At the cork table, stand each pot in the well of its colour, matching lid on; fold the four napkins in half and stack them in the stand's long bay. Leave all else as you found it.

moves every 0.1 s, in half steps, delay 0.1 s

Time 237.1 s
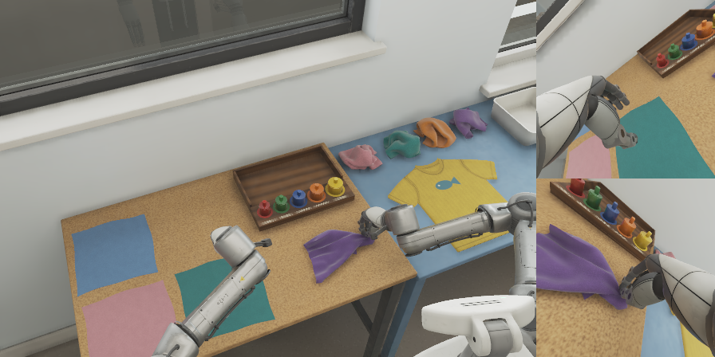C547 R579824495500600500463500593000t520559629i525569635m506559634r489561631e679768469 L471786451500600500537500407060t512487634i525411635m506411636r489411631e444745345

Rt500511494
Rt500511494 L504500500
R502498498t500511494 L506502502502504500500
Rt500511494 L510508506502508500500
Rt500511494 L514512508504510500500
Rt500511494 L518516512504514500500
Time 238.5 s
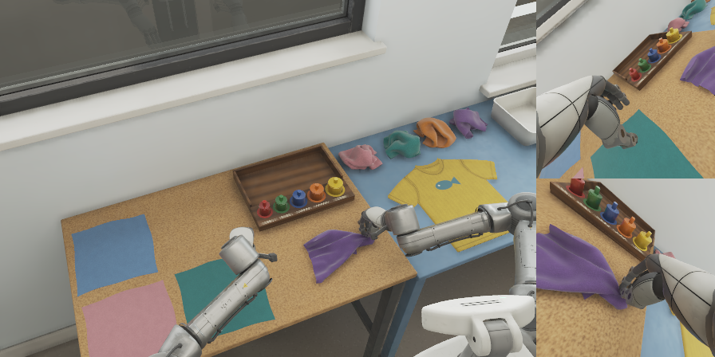C547 R579824495500600500463500593000t520559629i525569635m506559634r489561631e679768469 L483798460502599510504510401060t512487634i525411635m506411636r489411631e443754349

Rt500511494 L529526521508522500500
Rt500511494 L526526519508522500500
Rt500511494 L526528519508522500500
Rt500511494 L526526519508522500500
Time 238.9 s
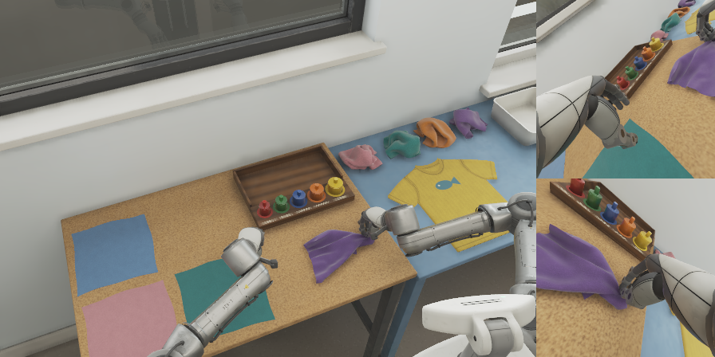C547 R579824495500600500463500593000t520559629i525569635m506559634r489561631e679768469 L489805465504599515487515402060t512487634i525411635m506411636r489411631e443758353

Rt500511494 L528526519508522498500
Rt500511494 L529526521508520498500
Rt500511494 L529526521506520500500
Rt500511494 L526526519506522500500
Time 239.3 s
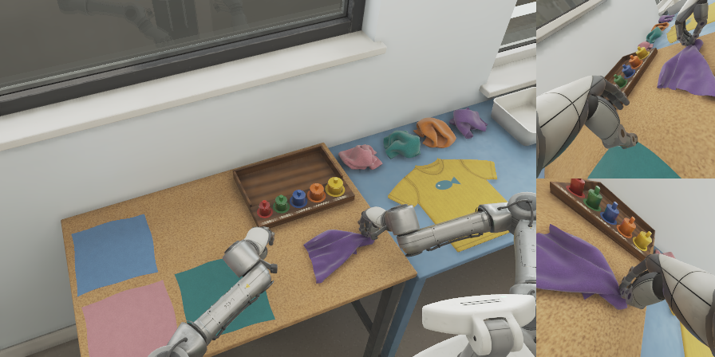C547 R579824495500600500463500593000t520559629i525569635m506559634r489561631e679768469 L495811470508598519472520406060t512487634i525411635m506411636r489411631e444763357

Rt500511494 L526524517508520500500
Rt500511494 L522520515508518500500
Rt500511494 L518516512506514500500
Rt500511494 L512512510504510500500
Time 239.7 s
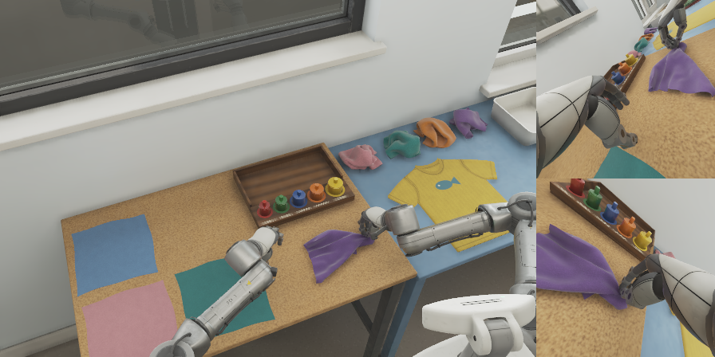C547 R579824495500600500463500593000t520559629i525569635m506559634r489561631e679768469 L500816475511597522458525413060t512487634i525411635m506411636r489411631e445767362

Rt500511494 L510508506502508500500
Rt500511494 L506502502
Rt500511494
Rt500511494 L502498498
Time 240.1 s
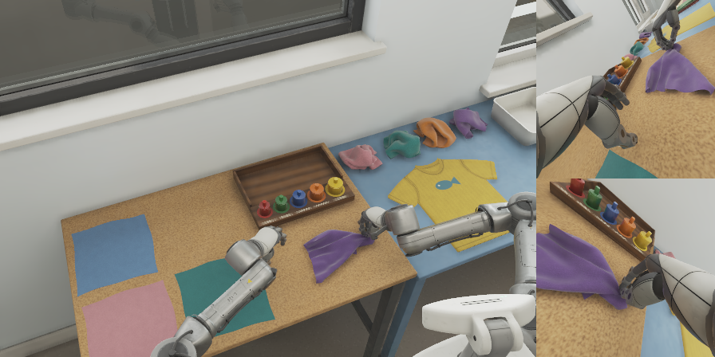C547 R579824495500600500463500593000t520559629i525569635m506559634r489561631e679768469 L502818476512597523454526415060t512487634i525411635m506411636r489411631e446767364

Rt500511494
Rt500511494 Lm500501500
Rt500511494 L502498500t501496500i500504500m500504500r500504500
Rt500511494 L506498500500498500500t501495500i500505500m500505500r500505500
Rt500511494 L510498500498496500500i500505500m500505500r500505500
Rt500511494 L512498500498492500500t500501500i500501500m500501500r500503500
